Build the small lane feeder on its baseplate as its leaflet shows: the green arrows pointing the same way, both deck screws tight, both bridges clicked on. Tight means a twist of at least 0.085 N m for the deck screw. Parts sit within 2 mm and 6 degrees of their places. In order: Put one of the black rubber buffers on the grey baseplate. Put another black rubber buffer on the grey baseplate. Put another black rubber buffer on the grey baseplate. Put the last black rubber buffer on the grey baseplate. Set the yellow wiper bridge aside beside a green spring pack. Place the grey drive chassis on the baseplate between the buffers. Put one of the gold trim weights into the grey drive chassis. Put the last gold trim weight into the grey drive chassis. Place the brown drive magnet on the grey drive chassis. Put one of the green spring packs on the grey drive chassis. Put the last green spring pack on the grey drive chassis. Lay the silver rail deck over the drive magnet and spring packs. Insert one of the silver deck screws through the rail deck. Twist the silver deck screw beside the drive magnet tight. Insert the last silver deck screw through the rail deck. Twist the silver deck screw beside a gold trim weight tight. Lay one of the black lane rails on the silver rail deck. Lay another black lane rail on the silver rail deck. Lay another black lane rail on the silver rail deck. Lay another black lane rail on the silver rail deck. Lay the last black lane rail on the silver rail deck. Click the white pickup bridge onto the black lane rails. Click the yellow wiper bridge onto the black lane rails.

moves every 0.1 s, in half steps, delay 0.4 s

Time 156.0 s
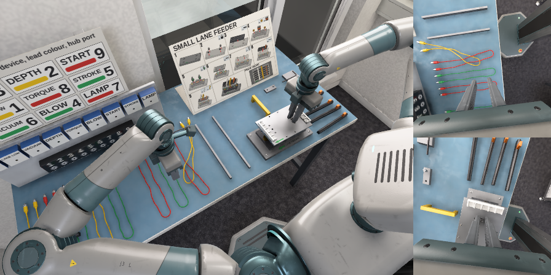C559 R579706396500600499556499417015e660617409 L464688332500600500550500413032e414630264

R499408513502490501507
R500414531500478500500
R499436547500468500500
R498468563500456500500
R496492573500450500500
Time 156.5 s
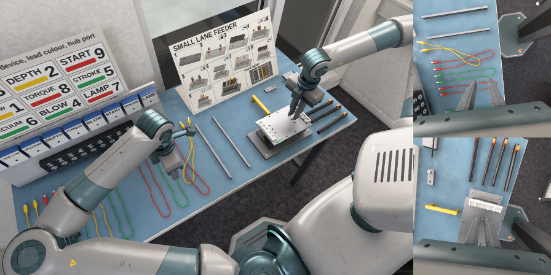C559 R578700397500600500557500418018e661614408 L464688332500600500550500413032e414630264

R496508578500446500500
R497514581501444498500
R495516582503444499500e487520513
R495516582502444501500e484520514
R495516582502444501500e483518513
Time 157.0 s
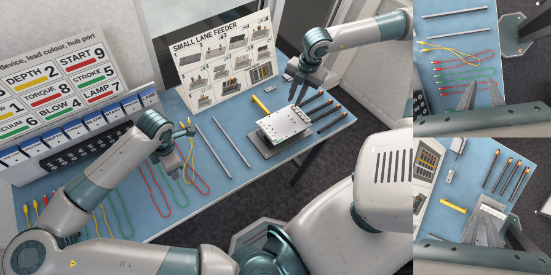C559 R578690407500600499576500435022e662612406 L464688332500600500550500413032e414630264

R495516582502442501500
R497516583502442501500
R497516583502442501500
R497516583502444501500
R495516582502444501500
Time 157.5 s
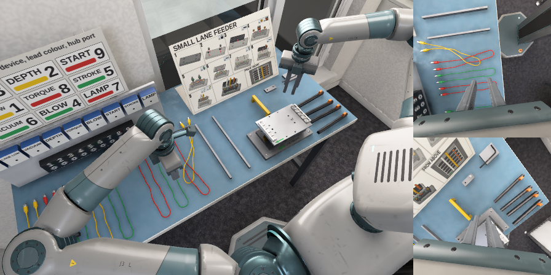C559 R576694423500600499594500467022e660616409 L464688332500600500550500413032e414630264

R495516582502444501500
R494516581502444501500
R497518581502444501500
R496526578502446501500
R497546569502452501500
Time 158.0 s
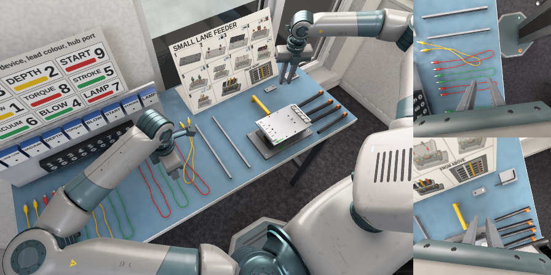C559 R576697440500600499600500505022e656621412 L464688332500600500550500413032e414630264

R497568557502460501500e466538516
R499586539502472501500e472542515
R499590523502482501500
R501572510
R502548504
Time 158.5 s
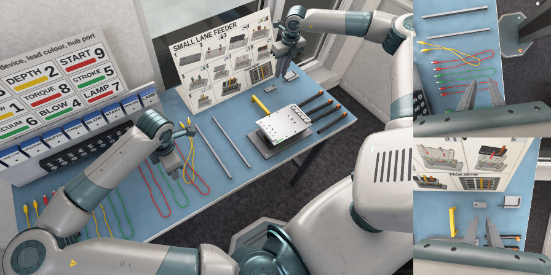C559 R574703455500600499592501540022e650626415 L464688332500600500550500413032e414630264

R502524501
R501512498
hold
hold
R501500498
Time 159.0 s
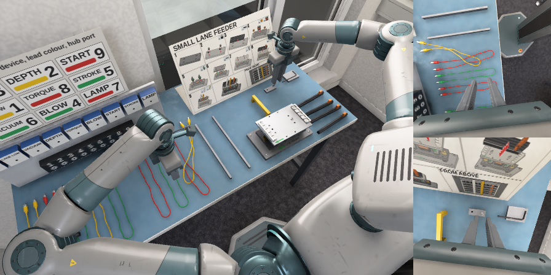C559 R574717460500600499587501549022e647633417 L464688332500600500550500413032e414630264

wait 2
R499512497
R498526499501500498500
R498538499
R498538499
R498528499
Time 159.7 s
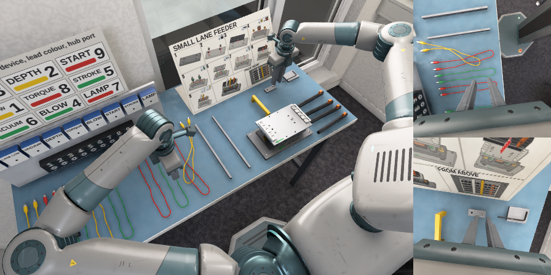C559 R574719460499600500587501549022e647634417 L464688332500600500550500413032e414630264

R499514497
hold
R501500498502500501478
R501498498
hold
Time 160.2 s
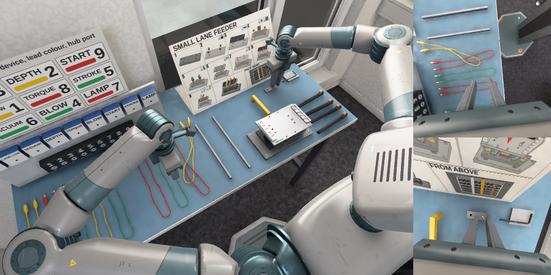C559 R574725460500600500587500549022e645637418 L464688332500600500550500413032e414630264

hold
hold
hold
R501478498
R504460493
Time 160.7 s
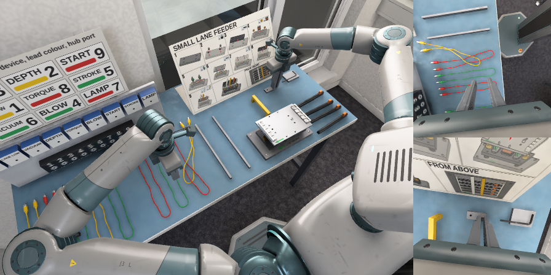C559 R574725460500600500587500549008e645637417 L464688332500600500550500413032e414630264

R512444477
R522444457
R533456433498498499500e548472483
R538470420498492499500
R530480422498480499500
R515482431498464499500
R498476440498446499500
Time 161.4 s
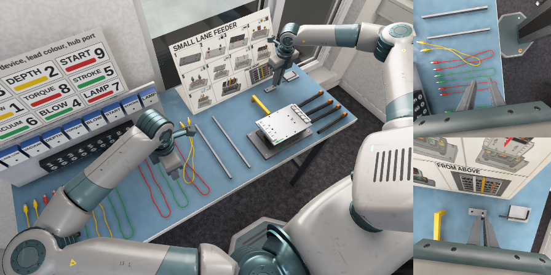C559 R575719457500600501587500549008e649634416 L464688332500600500550500413032e414630264

R487470442498430499500
R481464441498418499500
R478462437498412499500e494480498
R477460436497410501500
R476460437499410502500
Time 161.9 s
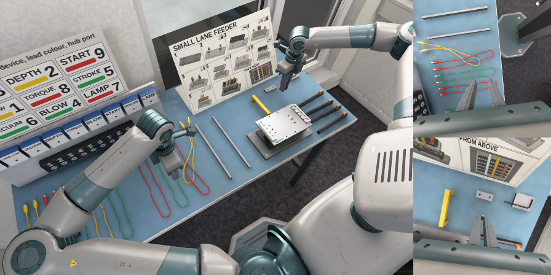C559 R579714444500600501578499563008e658631413 L464688332500600500550500413032e414630264

R476460437500410500500
R476460437500408500500
R477460436498408499500
R477460436498408499500e479484503
R478460437498408499500e480478502
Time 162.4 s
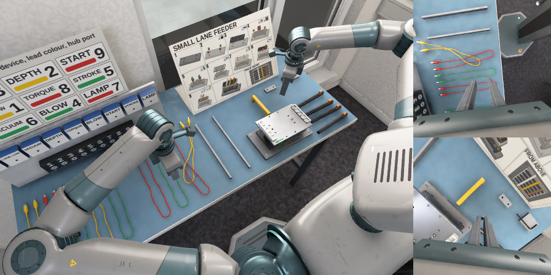C559 R575707432500600501531500595008e657627413 L464688332500600500550500413032e414630264

R476460437500408500500
R477462436498410499500
R477462438498410499500
R477460438498410499500
R476460437497408501500e472482503
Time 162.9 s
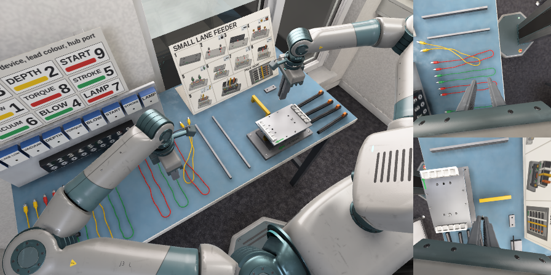C559 R570700420500600501470499595008e655624413 L464688332500600500550500413032e414630264

R477460436499408502500e470480502
R477460436499408502500e468478501
R478460437500408500500
R477462438498408499500
R477462438498410499500
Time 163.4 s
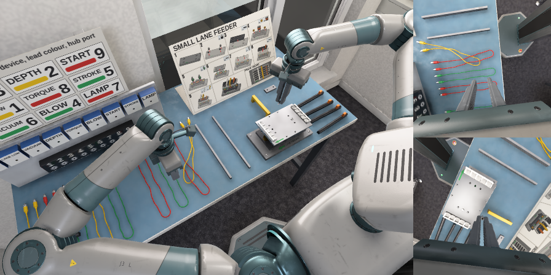C559 R565692408500600500420500561008e650621413 L464688332500600500550500413032e414630264

R479464439498412499500
R481474443500420500500e462490504
R483490452500430500500e462496504
R487524461500444500500e469514509
R490558470500458500500e474536515
